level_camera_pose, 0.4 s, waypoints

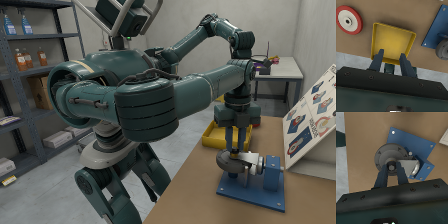R 169 306 502, 0 100 1, 100 0 7, 22. L 249 244 722, 0 100 1, -44 1 -90, 40. Base. Camera 419, -3 35 93, 100 7 0
R542577376500600501600500507022 L562561431500600501456501410040 B500500500

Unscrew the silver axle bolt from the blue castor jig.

R542577375500600501599500486000
